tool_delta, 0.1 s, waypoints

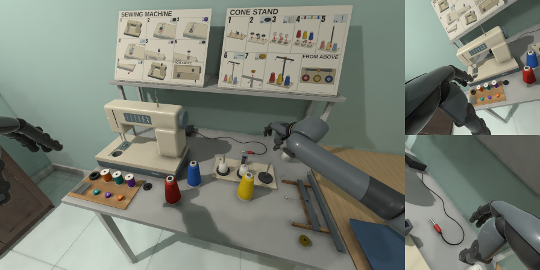R 306 407 561, 4 95 32, -14 -31 94, 63, tips 17 7 124, 27 86 125, 6 86 125, -13 41 66. L -315 209 204, 4 100 6, 13 5 -99, 96, tips 17 13 122, 29 -106 123, 6 -107 125, -18 -107 121. Base. Head -3 34. Camera 527, 0 56 83, 100 0 0

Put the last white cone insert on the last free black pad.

R432493535496492515501t500500500i500500500m500500500r500500500 L499500500500500499500 B500500501 E499500
